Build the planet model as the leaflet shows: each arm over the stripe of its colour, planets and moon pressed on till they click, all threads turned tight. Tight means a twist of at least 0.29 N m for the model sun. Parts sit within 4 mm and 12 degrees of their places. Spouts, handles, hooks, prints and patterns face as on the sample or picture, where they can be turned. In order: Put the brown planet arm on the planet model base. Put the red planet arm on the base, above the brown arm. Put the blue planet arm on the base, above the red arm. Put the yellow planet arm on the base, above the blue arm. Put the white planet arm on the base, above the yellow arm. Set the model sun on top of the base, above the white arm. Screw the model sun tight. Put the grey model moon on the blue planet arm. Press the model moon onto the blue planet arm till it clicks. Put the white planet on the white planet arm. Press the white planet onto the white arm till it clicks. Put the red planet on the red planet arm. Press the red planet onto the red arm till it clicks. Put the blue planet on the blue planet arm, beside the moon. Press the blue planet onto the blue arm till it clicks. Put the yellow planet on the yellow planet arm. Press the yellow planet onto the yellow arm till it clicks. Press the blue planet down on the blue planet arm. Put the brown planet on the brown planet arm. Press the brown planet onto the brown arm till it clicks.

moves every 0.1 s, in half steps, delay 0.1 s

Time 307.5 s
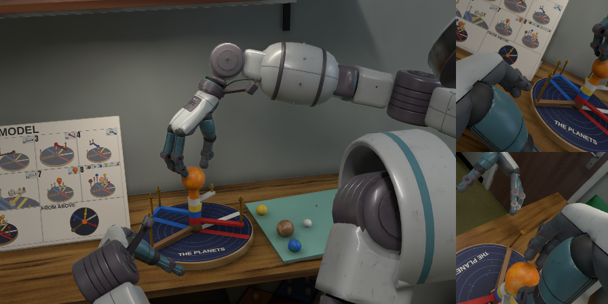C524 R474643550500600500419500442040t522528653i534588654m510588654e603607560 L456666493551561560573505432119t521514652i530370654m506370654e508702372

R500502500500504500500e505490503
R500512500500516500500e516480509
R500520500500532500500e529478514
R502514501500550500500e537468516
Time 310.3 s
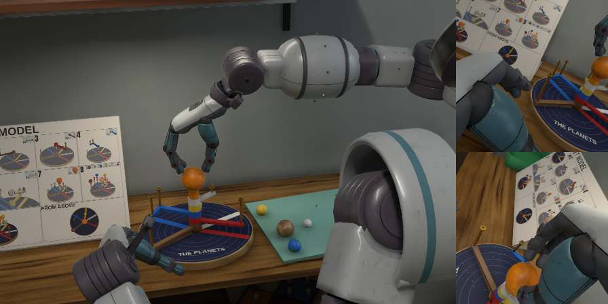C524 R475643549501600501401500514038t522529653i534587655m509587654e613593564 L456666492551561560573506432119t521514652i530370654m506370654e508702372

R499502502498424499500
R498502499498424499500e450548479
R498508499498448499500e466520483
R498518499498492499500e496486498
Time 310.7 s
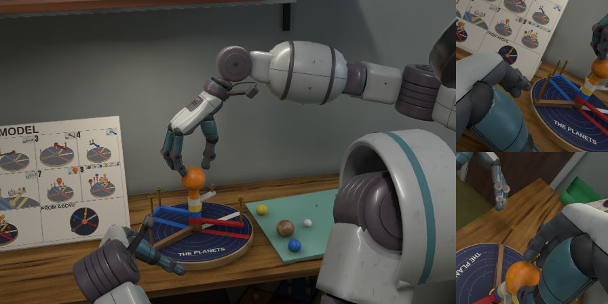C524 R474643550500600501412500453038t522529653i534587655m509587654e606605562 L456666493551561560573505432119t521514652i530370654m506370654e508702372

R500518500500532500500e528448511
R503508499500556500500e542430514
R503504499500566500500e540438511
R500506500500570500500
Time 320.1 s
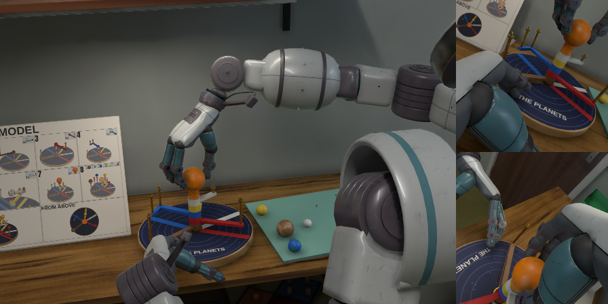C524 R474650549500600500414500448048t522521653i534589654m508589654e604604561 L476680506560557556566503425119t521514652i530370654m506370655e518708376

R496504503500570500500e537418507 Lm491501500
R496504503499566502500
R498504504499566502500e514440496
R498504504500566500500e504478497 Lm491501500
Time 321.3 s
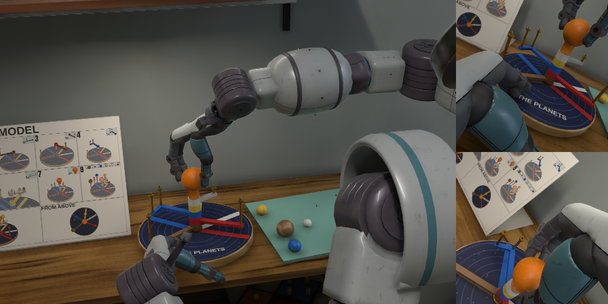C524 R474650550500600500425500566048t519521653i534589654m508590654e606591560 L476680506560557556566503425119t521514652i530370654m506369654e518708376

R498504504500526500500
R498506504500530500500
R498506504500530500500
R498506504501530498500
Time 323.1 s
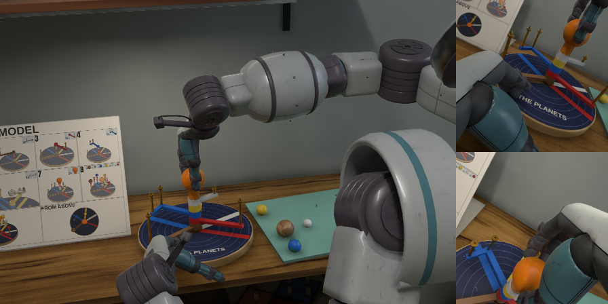C524 R474650550500600500481500598048t519521653i535589654m508590654e591589552 L476680506560557556566503425119t521514652i530370654m506370655e518708376

Rm500501500 Lm491501500
Ri500501500
Rt501500500m500501500
Rt500498500i500502500m500503500
Rt501495500i499508500m500507500
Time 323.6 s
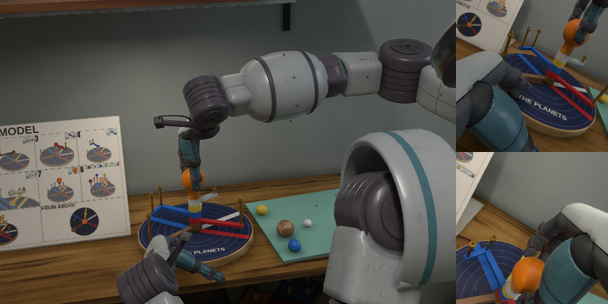C524 R474650550500600500482500598053t519519653i535591655m508592654e591589552 L476680506560557556566503425119t521514652i530370654m506370654e518708376

R496504503500492500500t502493500i499512500m501509500
R495504502500454500500t502496500i499509500m501507500e538496523
R497502501498414499500
R501500503498398499500t501501500e587518550
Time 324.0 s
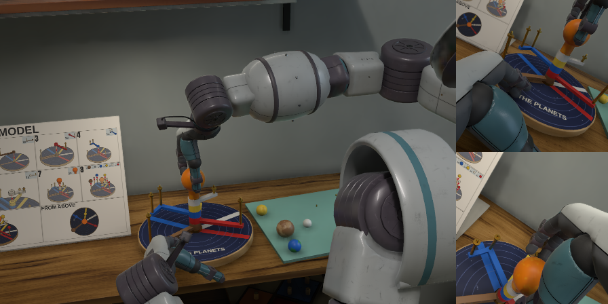C524 R474650550500600501475500597067t520513653i534601655m509600655e594588553 L476680506561557556566503425119t521514652i530370654m506370654e518708376

R501502503500398500500m500501500e575520541
R497502501499408502500e561518531
R496502500497418501500
R496500503497424501500e530536516
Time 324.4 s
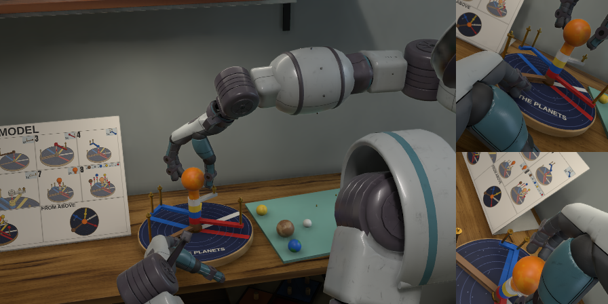C524 R474651550501600501413501550069t521513653i534603655m509602655e608591562 L476680506560557556566503425119t521514652i530370654m506369654e518708376

R498502504497426501500e518528510
R498502504497428501500
R496502503497430501500
R496504503497450501500
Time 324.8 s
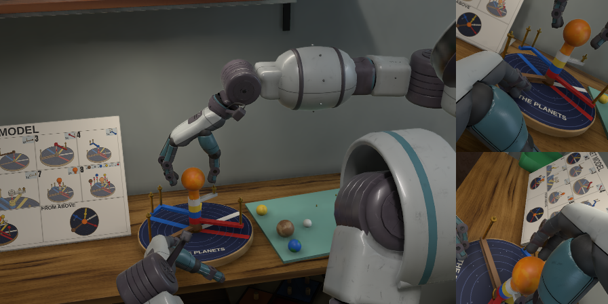C524 R474650550501600501400501497069t521513653i534603655m509602654e612598564 L476680506560557556566503425119t521514652i530370654m506370654e518708376

R495502502497478501500 Lm491502501
hold
hold
R499502502500500500500t500501500i500499500m500499500
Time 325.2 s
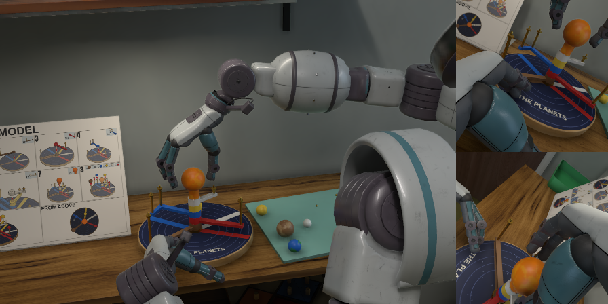C524 R473650549500600500403500475069t521514653i534603655m509602654e610605563 L476680506560557556566503425119t521514652i530370654m506370654e518708376

Rt500505500i500496500m500496500
Ri500495500m500495500
Rt500505500i500495500m500495500 Lm491501501
Rt500504500i500495500m500495500
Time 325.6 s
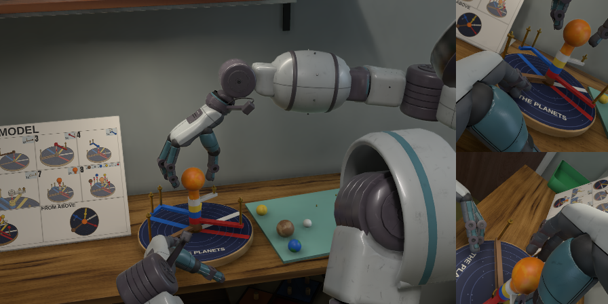C524 R474650550500600500403500475062t521517653i534599655m509599655e610605563 L476680506560557556566503425119t521514652i530370654m506370655e518708376

Rt500499500i500495500m500495500
Ri500495500m500495500
Ri500495500m500495500 Lm491501500
Ri500495500m500495500
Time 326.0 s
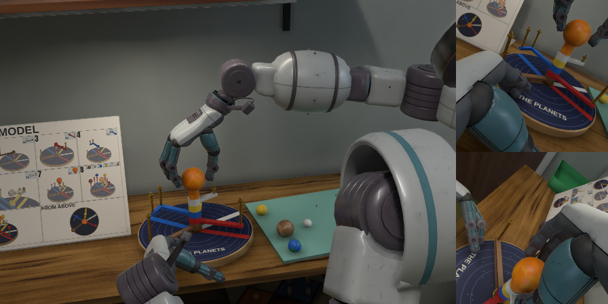C524 R474650549500600500403500475055t521518653i534593655m509593655e610605563 L476680506560557556566503425119t521514652i530370654m506370655e518708376

Ri500495500m500500499
Rt500504500i500499499m500498499
Rt501518498i499493498m500492498
Rt502531494i498486497m499486496
Rt503536492i498482496m499483495
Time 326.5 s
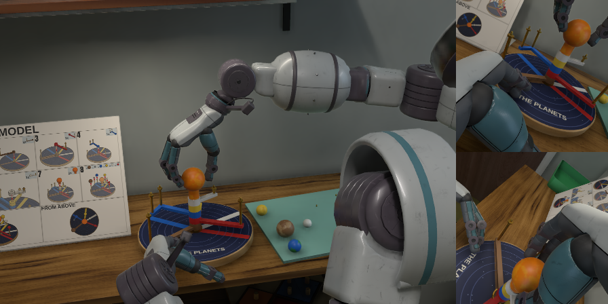C524 R474650549500600500403500475049t521520653i534589654m509590654e610605563 L476680506560557556566503425119t521514652i530370654m506370655e518708376

hold
R498504504500518500500t503537491i498480495m500481494e505478503
R498506504500542500500
R498506504500556500500
R497506505500560500500e504444497
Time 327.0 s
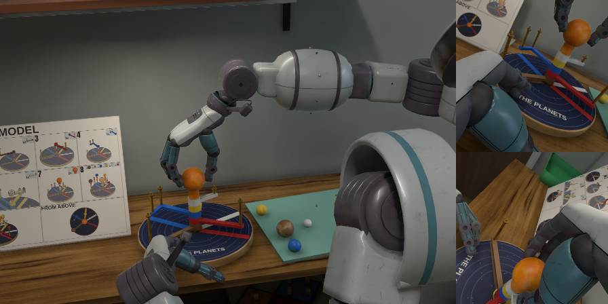C524 R474650549500600500401500483048t519521653i535588654m509590654e612601564 L476680506560557556566503425119t521514652i530370654m506370655e518708376

R499508506500562500500t510537491i497483496
R499508506500562500500e494478494
R499508506500546500500e490508497
R499508506t512537491m498479493e494512499
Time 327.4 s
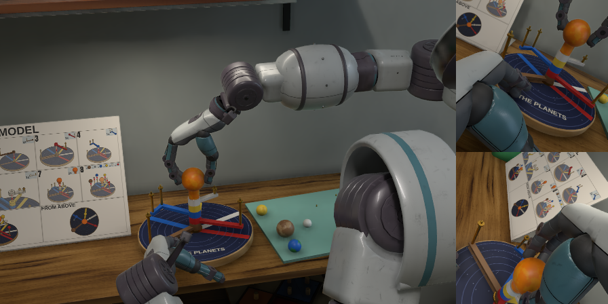C524 R473650549500600500405500531047t516521653i535587654m510590654e611592563 L476680506561556556566503425119t521514652i530370654m506369654e518708376

hold
Rt514537491i496482495
hold
R499508506501512498500
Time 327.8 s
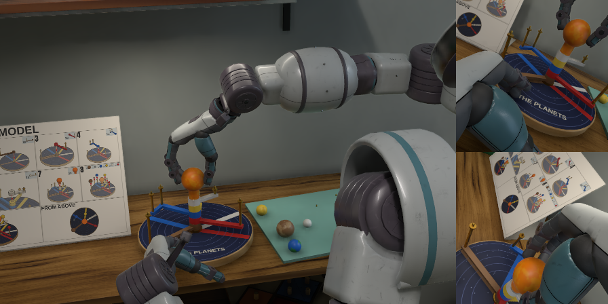C524 R473650550500600500407500538047t515521653i536587654m509590655e611594563 L476680506561557556566503425119t521514652i530370654m506369654e518708376

R499508506501522498500t515537491i495482495
R500508504500520500500
hold
hold
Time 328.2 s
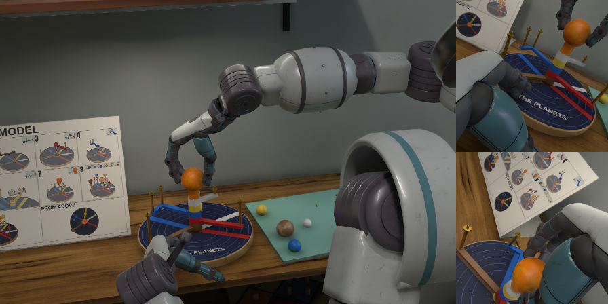C524 R473650550500600500411500546047t517521653i535588654m508590654e610592562 L476680506561557556566503425119t521514652i530370654m506370654e518708376

R500508504501522498500
R500508504501536498500t515537490
R498508504500530500500
hold
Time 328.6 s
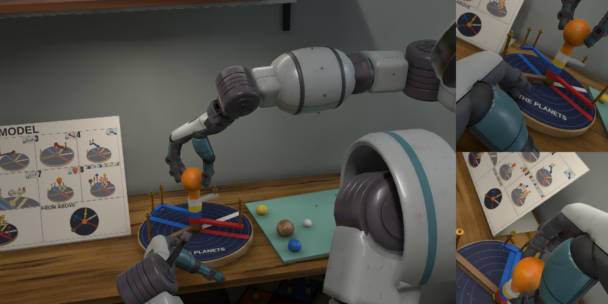C524 R473650550500600500418500558048t520521653i535588654m508590654e608591562 L476680506560557556566503425119t521514652i530370654m506370654e518708376

Lm491502500
Rt505536491
Rt503527494i497486497m500485495 L497514501
R502504505t501509499i499495499m500495499 L498506499
R502502505t500499500i500501500m500500501 L496494498
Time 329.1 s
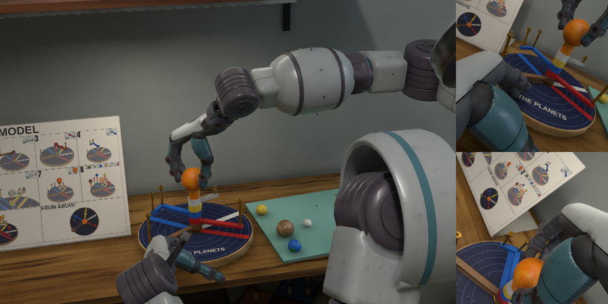C524 R473650550499600500420499560047t527521653i534588654m508590654e607591561 L476680506561556556566503425119t521514652i530370654m506369654e518708376

Rm499500500 L486468492491496495500
Rm500501500 L473446483494494499500
Rt499501500i499500500 L452436467496492503500m504500500
R500496500t499499500i500502500m500503500 L434444454499490506500m507499500e465478490
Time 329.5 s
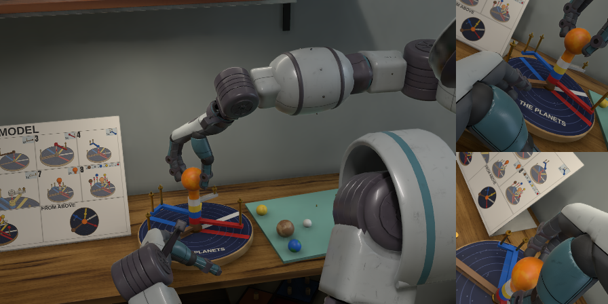C524 R474651550500600500421500561052t527518653i535590655m508591655e608591561 L473674505560557555568500426119t521514652i530370654m497371654e512705375

R500476500t498496500i500508500m500506500e497480496 L423466449501490507500m507499500e483486489
R503456499t495493500i500513500m500509500e502470496 L424490451501490507500m504499500e496492486
R522446498497500501500t496495500i499510500m501508500e527470506 L451500469502494505500
R548450497495502504500t497498500i499504500
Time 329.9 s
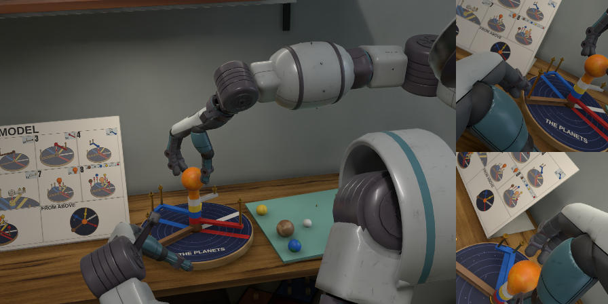C524 R474647551500600500421500561060t526516653i534595655m508596655e608587561 L460666496554560559572503431119t521514652i530370654m505370654e507702372

R576462499492504507500t498501500 L502500501
R591478497491506509500e593498531
R563490498493504505500
hold
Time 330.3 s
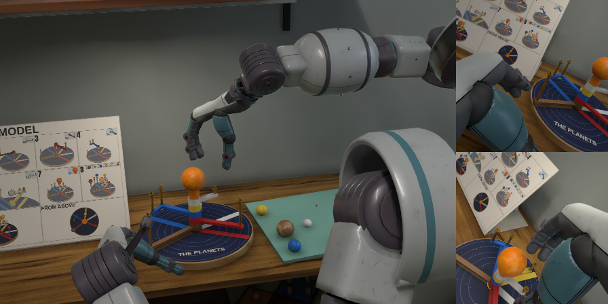C524 R488637550495600496423498563069t522513653i533602655m509602655e623585566 L456666493552560560573505432119t521514652i530370654m506370655e508702372

hold
hold
hold
hold
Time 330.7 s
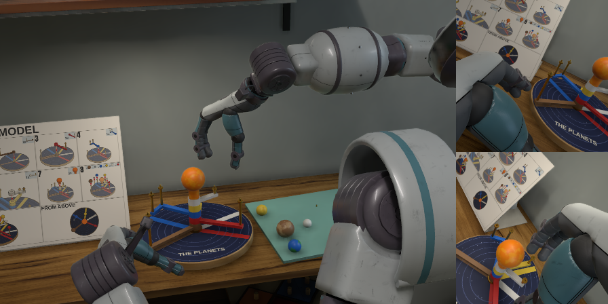C524 R490637549495600494423499564069t521513653i533602655m509602655e626585567 L455666493552560560573505432119t521514652i530370654m506370655e508702372

R504498500
R504498500 L502500501
hold
hold
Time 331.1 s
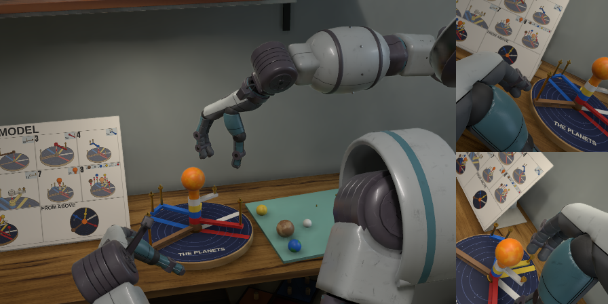C524 R491637549495600494423499564069t521513653i533602655m509602655e626585567 L456666493552561560573505432119t521514652i530370654m506370655e508702372

hold
Rt500499500i500502500m500500499
Rt500494501i498508501m499487495
Rt500484501i494515501m498467477
Rt500479499i493521499m499459455
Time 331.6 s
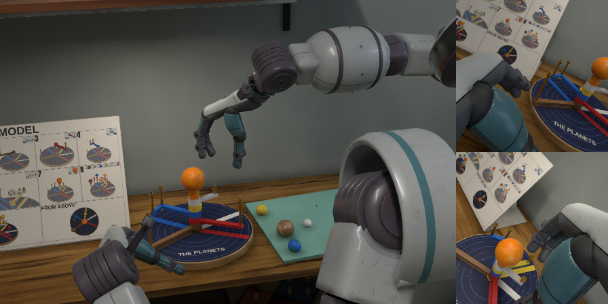C524 R491637549495600494423499564071t521509654i532608656m508592651e626585567 L456666493552561560573505432119t521514652i530370654m506370655e508702372

Rt500481497i492517497m500470453
Ri494510497m501487469
hold
Rm501499493
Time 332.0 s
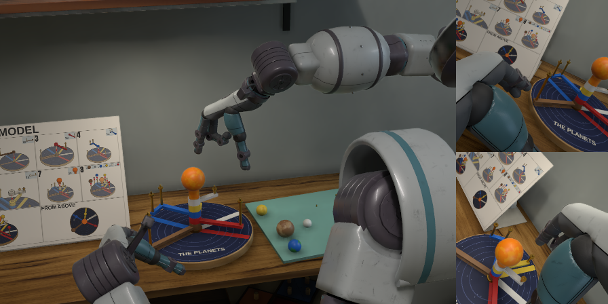C524 R491637549495600494423499564084t521487652i523629653m508554599e626585567 L456666493552561560573505432119t521514652i530370654m506370655e508702372

Rt500499500m501500495
hold
hold
R544494495495502504500t500506502i499495502
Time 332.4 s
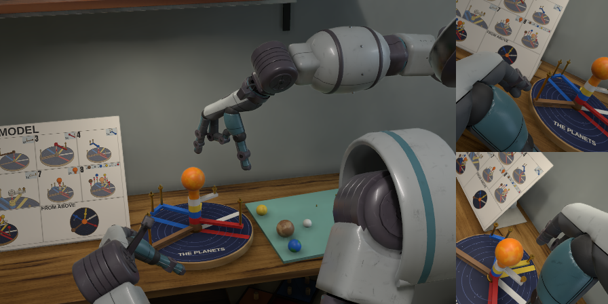C524 R491637549495600494423499564085t521486652i522629653m509554593e626585567 L456666493552561560573505432119t521514652i530370654m506370655e508702372

R589488492492504510500t500510502i499489502e598510522
R614492492490506510500t500512501i499486501e620516523
R615504490488506509500t500511500i500488500e621522516
R610516490488506509500t500510500i500490500e624530511
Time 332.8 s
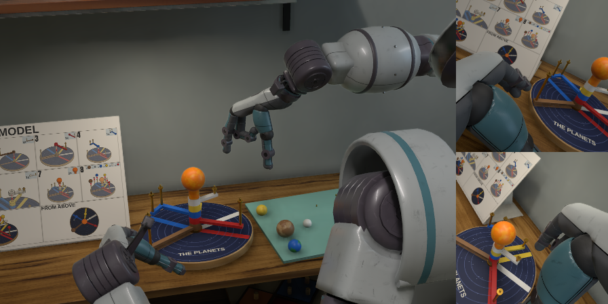C524 R509635547488599489425498566067t521498654i521615655m509554593e642586570 L456666493552561560573505432119t521514652i530370654m506370655e508702372

R608524491488506509500t500510500i500490500e623536504
R607532493488506509500t500510499i500490494e620548498
R605538492488506509500t500509495i501490489e621552491
R603550491488506509500t502510488i503491485e623556483
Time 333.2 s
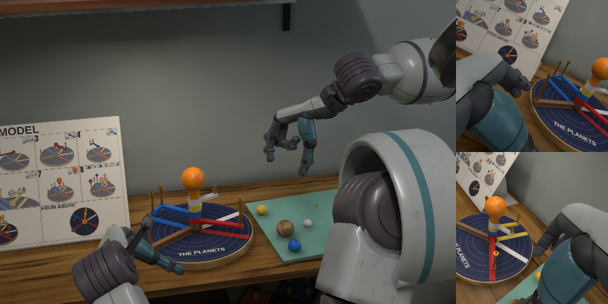C524 R528639545480597484428497569049t521509653i521603653m509554593e669594571 L456666493552560561573505432119t521514652i530370654m506370655e508702372

R597554490488504509500t502510483i503492487e621556475
R592562491489504508500t502507486i502491492e613562469
R589568492489506508500t501507492i502491497e613564462
R582574493488506509500t500508497e610566453
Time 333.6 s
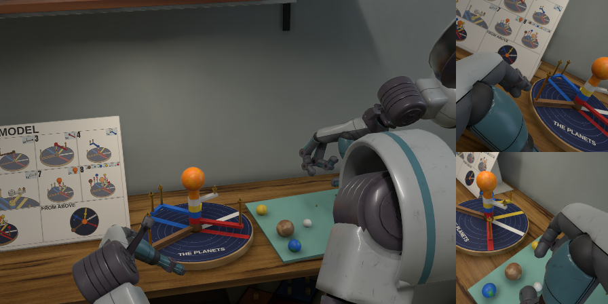C524 R551653542472593476431498573028t524523635i525589635m509554593e694607566 L456666493552560560573505432119t521514652i530370654m506370655e508702372

R577580492490506510500t500509499i501496500e601566446
R570586493490506510500t500499500i500498499m500500499e596566441
R561590493490504510500t500499499i499499500m499500500e588564439
R546590491491504509500t500502499i500499500e564560446 L500500500
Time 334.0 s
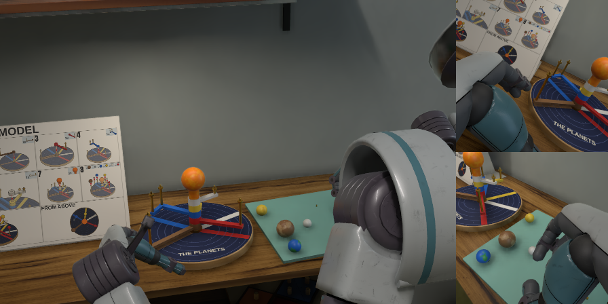C524 R565667540464589472435498576018t524530634i526583635m509554593e717621555 L456666493552561560573505432119t521514652i530370654m506370655e508702372

R529582489492504507500t500504500e541554459
R514552492t500504500
R504518497t500504499i500495499m501500498
R500500500t500501500i499500500m501500500
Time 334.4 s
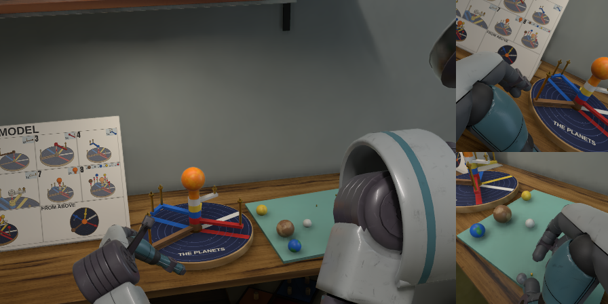C524 R572684538459585467437499577016t524532633i526583635m508554593e727632546 L456666493552561560573505432119t521514652i530370654m506370655e508702372

Ri500501500
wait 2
R498500499
R496500500
hold
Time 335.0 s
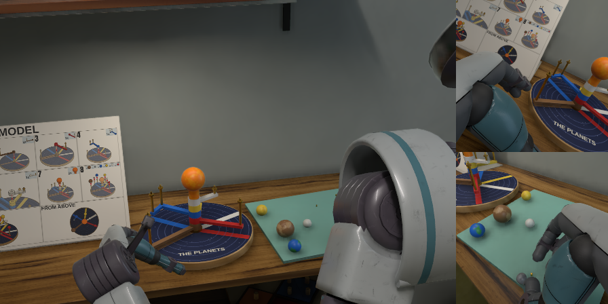C524 R572684538459585468437499577014t524533633i526582635m509554593e727632546 L456666493552561560573505432119t521514652i530370654m506370655e508702372

hold
hold
R493514492
R483528486
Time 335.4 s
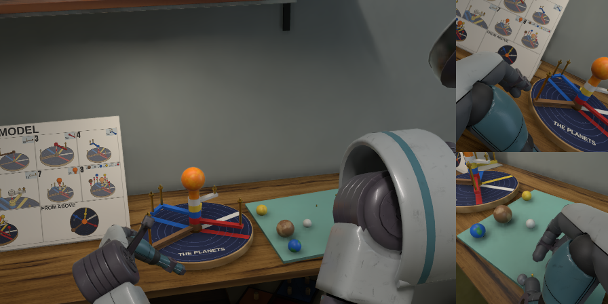C524 R572684538459585468437499577015t524533633i526582635m509554593e726633546 L456666493552561560573505432119t521514652i530370654m506370655e508702372

R481532485
R483526489
R491516491
hold
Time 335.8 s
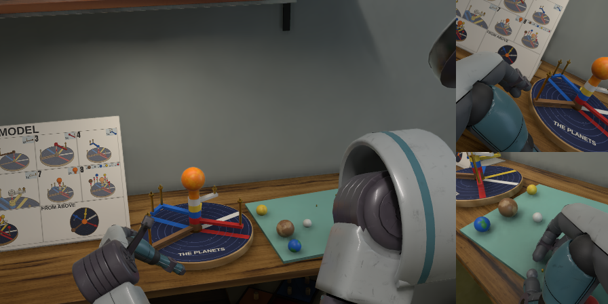C524 R568690535459585468436499577015t524533633i526582635m509554593e722639547 L456666493552561560573505432119t521514652i530370654m506370655e508702372

hold
hold
Rt500502500i500499501
Rt500505500i500496501
Ri500495500
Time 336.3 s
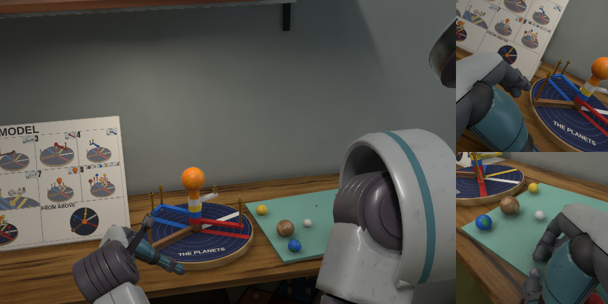C524 R568690535459585468437499577014t524533633i526582635m509554593e722639547 L456666493552561560573505432119t521514652i530370654m506370655e508702372

Ri501495500
Rt500502500i501495500
Ri501495500
Rt500502500i500495500
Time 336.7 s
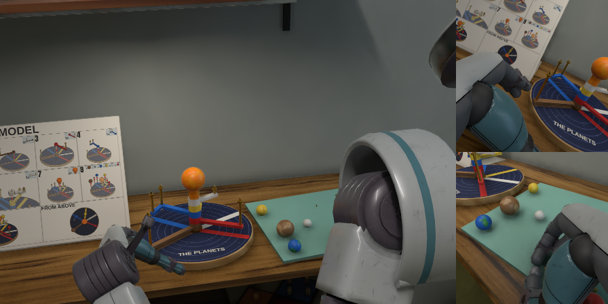C524 R568690535459585468437499577006t524538633i527576636m509554593e722639547 L456666493552561560573505432119t521514652i530370654m506370655e508702372

Rt500503500i500495500
Rt500499500i500499500
Rt500502498i500498498m500500499
R499496502t501503498i501497498m500499496
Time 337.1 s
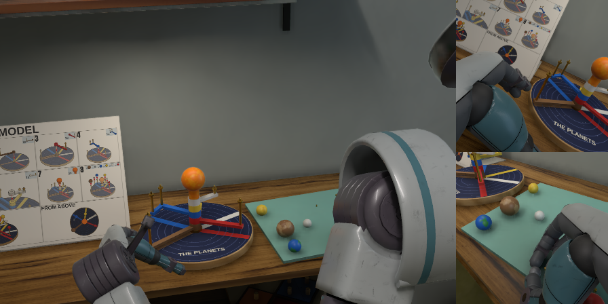C524 R568690535459585468437499577003t524539634i527572636m509554593e722639547 L456666493552561560573505432119t521514652i530370654m506370655e508702372

R501472503e501476507
R500444504500496500500t500504499i500497499m500500496e502456513
R494416503500492500500t500503500i500497499m500500496e496438520
R485400503500490500500t500502500i500498499m500500496e485428528
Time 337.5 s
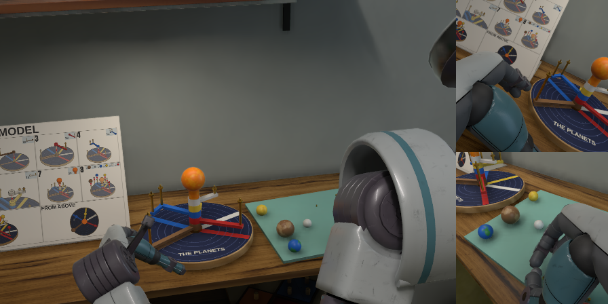C524 R568682535459585467435499576001t524541633i527571635m509554588e722635549 L456666493552561560573505432119t521514652i530370654m506370655e508702372

R470396504500488500500m500501497e472426535
R458400506498486499500e458428539
R445404509498488499500t500502499i500498499e443434542
R435410510500488500500i500498500e429442541
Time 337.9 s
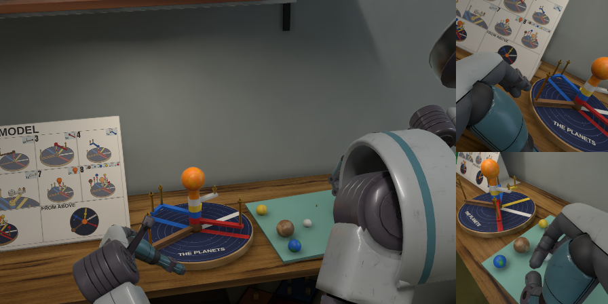C524 R563663536462585464430499571000t525542633i527569634m509554584e716620555 L456666493552561560573505432119t521514652i530370654m506370655e508702372

R424418509500488500500t500503501i500499501m499500509e422450542
R417428509500488500500t499504501i500497501e414454540
R411436513499488502500t499504501e410460535
R405442514499488502500t500505500
